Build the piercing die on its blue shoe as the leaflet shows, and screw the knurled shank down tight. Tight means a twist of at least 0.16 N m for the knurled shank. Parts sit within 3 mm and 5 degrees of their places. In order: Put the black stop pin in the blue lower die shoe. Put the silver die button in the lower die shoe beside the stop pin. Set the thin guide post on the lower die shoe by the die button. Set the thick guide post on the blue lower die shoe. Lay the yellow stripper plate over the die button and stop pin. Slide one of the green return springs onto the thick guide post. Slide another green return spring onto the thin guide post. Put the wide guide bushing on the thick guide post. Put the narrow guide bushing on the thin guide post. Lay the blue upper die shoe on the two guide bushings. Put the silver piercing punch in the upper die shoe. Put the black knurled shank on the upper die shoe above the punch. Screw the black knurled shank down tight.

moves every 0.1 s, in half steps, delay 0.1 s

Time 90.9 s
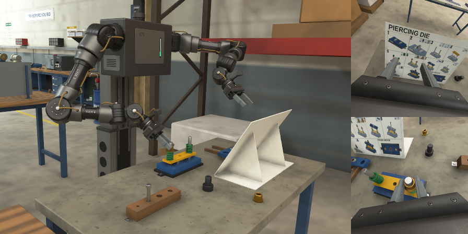C512 R497595559575563478473500404027e379559559 L588554612560557444432500427060e588488699

R500502500e505532482 Le501502480
Re507534478 Le501500478
Re507536476 Le499500478
Re509534472 Le499498478
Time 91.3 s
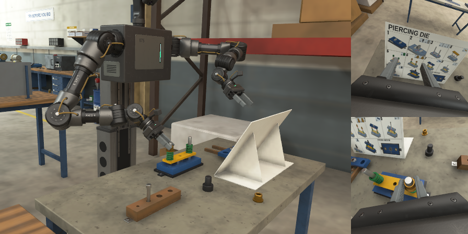C512 R497595559575563478472500404027e379564556 L588554612560557444432500427060e588489696

Re510530469 Le497498482
R500504500e510524469 Le497500486
Re511518471 Le497500490
Re509512476 L500502498e498500492
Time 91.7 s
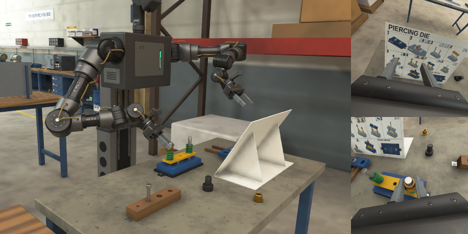C512 R497595559575563478473500404027e381570551 L589554612560557444432500427060e588489693

hold
hold
hold
hold
R500500500500500500500
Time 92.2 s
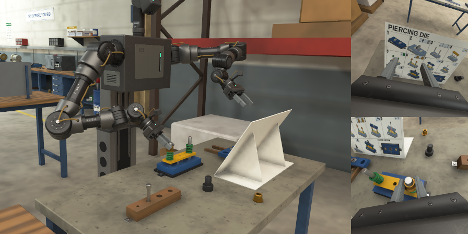C512 R497595559575563478473500404027e382572548 L588554612560557444432500427060e587489692

hold
hold
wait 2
R500502500500500500513
R498502500
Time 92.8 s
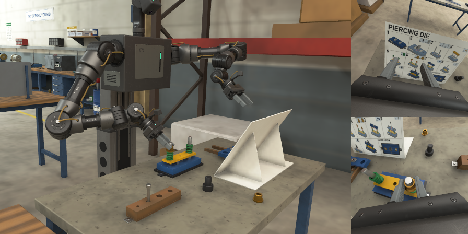C512 R497595559575563479473500404027e382572548 L589554612560557444432500427060e587489692

R486494503500500502500
R472480507
R464464508
R470456504500500500510
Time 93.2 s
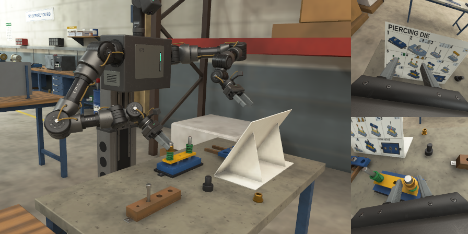C512 R495594559574563479473500404040e380570547 L589554612560557444432500427060e587489692

R492456492
R517464483
R533470476500498500500e576408380
R537474472
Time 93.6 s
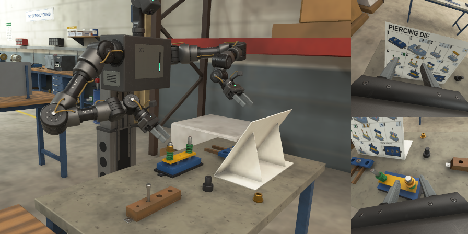C512 R491586560575563478473499404050e383561535 L588554612560557444432500427060e587489692

R537474472
R539478470e596394419
R542480468e587416443
R548480465e580434462
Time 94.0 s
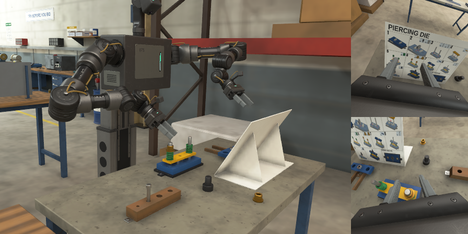C512 R499580554575562479473499404050e400541516 L589554612560557444432500427060e587489692

R566472455e582432468
R585466444500502502500
R595466435500504500500
R599470435500506500500
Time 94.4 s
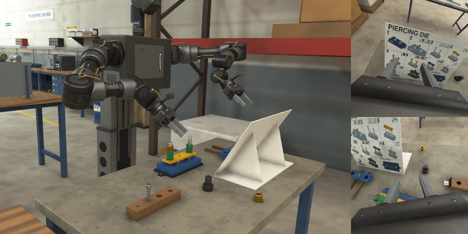C512 R509576547575563479473499404050e415529510 L588554612560557444432500427060e587489692

R597482435500508498500
R597492435500510496500
R591508435498512496500e551510511
R587520437498512496500
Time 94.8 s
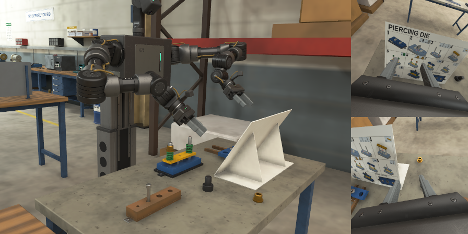C512 R530571533574562475469500405050e426527510 L589554612560557444432500427060e587489692

R581534442498512496500
R577546444498512496500
R571560446498512496500
R569574446498512496500
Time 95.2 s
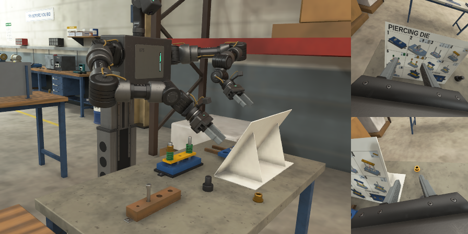C512 R546576522573561469461499408050e436530513 L589555612560558444432500427060e587489692

R567584446498514496500
R567590446498514494500
R566592451498512496500
R564594451498510496500
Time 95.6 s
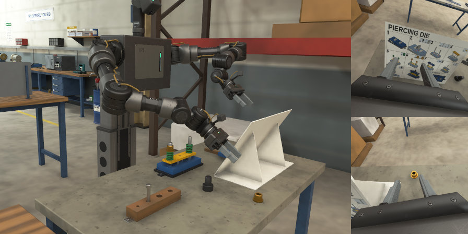C512 R559591511572559462454500411050e447537519 L589554612560557444432500427060e587489692

R556586459498508496500
R544576466498506498500
R531556476498504498500
R517538487
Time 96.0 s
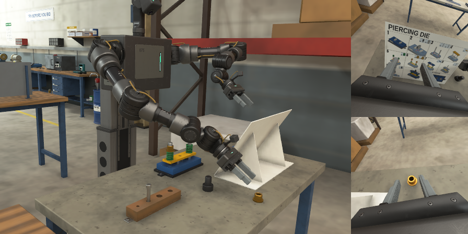C512 R570607503571557458449500414050e461544531 L589555612560558444432500427060e587489692

R506522496
R502510500
hold
R500502500
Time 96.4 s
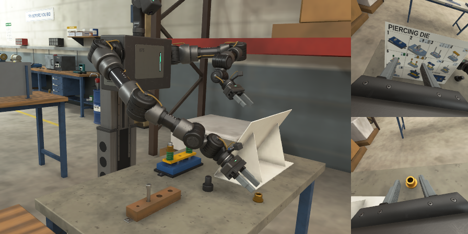C512 R573612501570557457448500414050e465546536 L589555612560557444432500427060e587489692

hold
hold
hold
R506510496
R512520493
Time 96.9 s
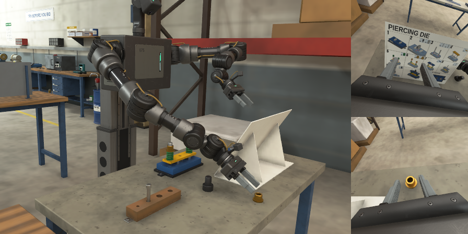C512 R573612501570557457448500414050e466546536 L589555612560557444432500427060e587489692

R518530491
R517530489500502500488
R514524491
R508514496
